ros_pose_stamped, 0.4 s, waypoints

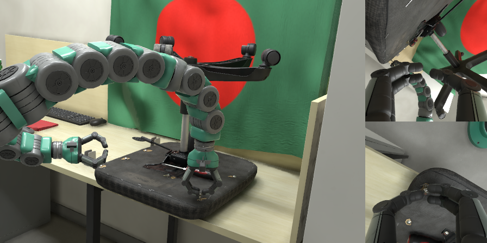R 656 -584 82, 0 0 -100, -36 93 0, 5, tips 0 -13 129, 12 10 131, -12 9 130. L 681 -235 152, 58 -82 1, 58 42 70, 11, tips 0 15 130, 12 -13 131, -12 -14 131. Camera -406 -931 591, 90 36 -25, 39 -92 7
right_pose: {position: {x: 0.6560, y: -0.5843, z: 0.0819}, orientation: {x: 0.183, y: -0.983, z: 0.002, w: 0.001}}
right_gripper: {position: 0.0055}
right_thumb: {thumb_x: 0.0000, thumb_y: -0.0130, thumb_z: 0.1293}
right_index: {index_x: 0.0115, index_y: 0.0101, index_z: 0.1308}
right_middle: {middle_x: -0.0115, middle_y: 0.0090, middle_z: 0.1304}
left_pose: {position: {x: 0.6807, y: -0.2352, z: 0.1523}, orientation: {x: 0.536, y: 0.458, z: -0.064, w: 0.706}}
left_gripper: {position: 0.0110}
left_thumb: {thumb_x: 0.0000, thumb_y: 0.0147, thumb_z: 0.1297}
left_index: {index_x: 0.0115, index_y: -0.0133, index_z: 0.1305}
left_middle: {middle_x: -0.0115, middle_y: -0.0135, middle_z: 0.1310}

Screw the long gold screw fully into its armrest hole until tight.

right_pose: {position: {x: 0.6566, y: -0.5905, z: 0.0819}, orientation: {x: -0.307, y: -0.952, z: 0.001, w: 0.002}}
right_gripper: {position: 0.0013}
right_thumb: {thumb_x: 0.0000, thumb_y: -0.0110, thumb_z: 0.1282}
right_index: {index_x: 0.0115, index_y: 0.0067, index_z: 0.1305}
right_middle: {middle_x: -0.0115, middle_y: 0.0066, middle_z: 0.1304}
left_pose: {position: {x: 0.6806, y: -0.2350, z: 0.1524}, orientation: {x: 0.535, y: 0.458, z: -0.065, w: 0.707}}
left_gripper: {position: 0.0102}
left_thumb: {thumb_x: 0.0000, thumb_y: 0.0148, thumb_z: 0.1297}
left_index: {index_x: 0.0115, index_y: -0.0136, index_z: 0.1307}
left_middle: {middle_x: -0.0115, middle_y: -0.0136, middle_z: 0.1309}
